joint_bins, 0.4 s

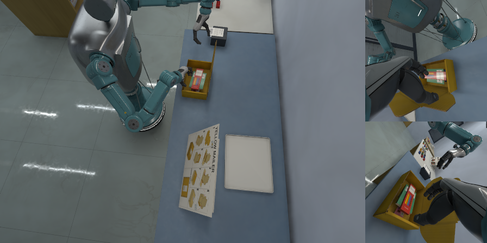R joints 50 42 -37 122 65 -70 -22, 484 -117 967, 34 6 -94, 26 95 16, 58, tips 15 11 125, 21 83 125, 4 83 125. L joints 80 28 -46 77 93 -102 -103, 557 151 1027, 42 -17 -89, 73 64 22, 58, tips 15 -11 124, 21 -83 125, 4 -84 125. Torso joints 277. Base. Camera 558 -739 1920, -7 35 -93, 99 12 -3

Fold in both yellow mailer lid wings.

163 130 124 92 193 95 23 154 128 128 128 128 128 128 128 128 128 160 80 114 23 108 130 70 155 128 128 128 128 128 128 128 128 128 128 128 128 128
